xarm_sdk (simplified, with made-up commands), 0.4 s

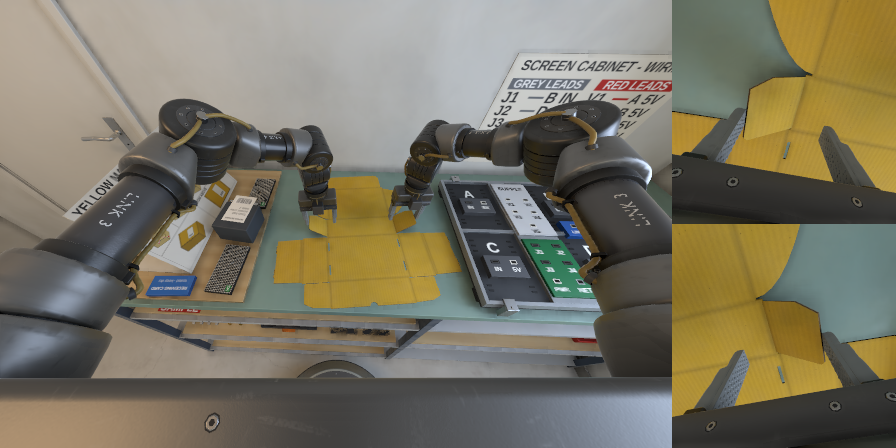R 618 -232 64, 0 2 -100, 7 -100 -2, 81. L 599 51 63, 0 -4 -100, 7 -100 4, 81. Base. Head 0 52. Camera 124 0 648, 62 0 -79, 0 -100 0
right.set_servo_cartesian([617.7, -232.1, 63.5, -178.6, -0.2, 3.9])
right.set_gripper_position(625)
left.set_servo_cartesian([599.1, 51.0, 63.5, 177.9, -0.1, 3.8])
left.set_gripper_position(623)
base.move(0.0, 0.0, 0.0)
head.move(-0.1, 52.0)

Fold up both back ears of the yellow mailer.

right.set_servo_cartesian([615.6, -195.7, 74.2, -172.8, 0.0, 4.1])
right.set_gripper_position(539)
left.set_servo_cartesian([598.9, 55.3, 74.0, 173.0, -0.1, 3.6])
left.set_gripper_position(540)
